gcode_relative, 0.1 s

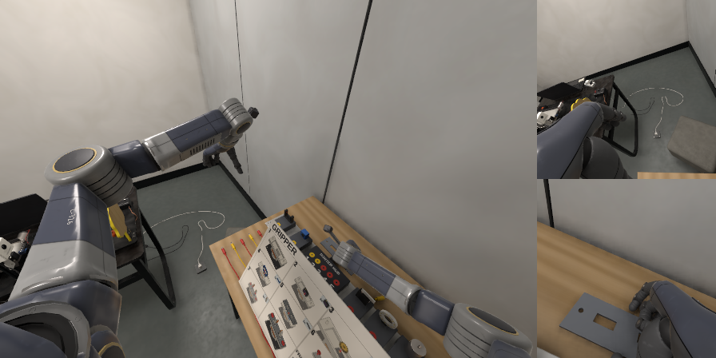R 637 -169 6, 22 22 -95, 70 -72 0, 41, tips 15 8 114, 15 83 114, 6 44 74, -10 40 66, -22 39 60. L 636 285 383, 13 -8 -99, -36 -93 3, 96, tips 15 12 123, 21 -106 124, 4 -106 125, -13 -107 122, -28 -104 102. Base. Camera 119 20 755, 77 18 -61, 22 -98 0

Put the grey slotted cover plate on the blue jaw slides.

T1 G91 G1 X0.0 Y0.0 Z0.0 A0.0 B0.0 C0.0 S29.7
